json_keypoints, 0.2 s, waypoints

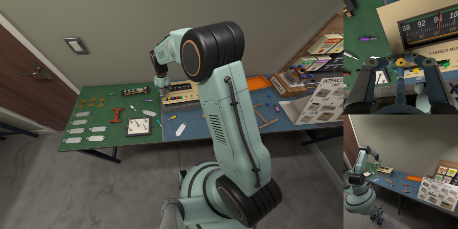R 536 216 130, -1 -1 -100, -63 -78 1, 19, tips 0 -16 146, 16 8 146, -16 9 146. Base. Head -5 60. Camera 35 204 713, 50 -4 -87, -9 -100 0
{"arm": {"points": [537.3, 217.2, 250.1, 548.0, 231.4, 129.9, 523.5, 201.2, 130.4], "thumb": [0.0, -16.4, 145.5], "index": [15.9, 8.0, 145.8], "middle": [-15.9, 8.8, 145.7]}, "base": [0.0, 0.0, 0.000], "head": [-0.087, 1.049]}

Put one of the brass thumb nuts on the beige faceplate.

{"arm": {"points": [537.3, 215.8, 250.1, 553.7, 227.5, 129.8, 517.6, 203.2, 130.4], "thumb": [0.0, -19.4, 145.5], "index": [18.9, 10.0, 145.8], "middle": [-17.9, 10.8, 145.7]}, "head": [-0.090, 1.046]}
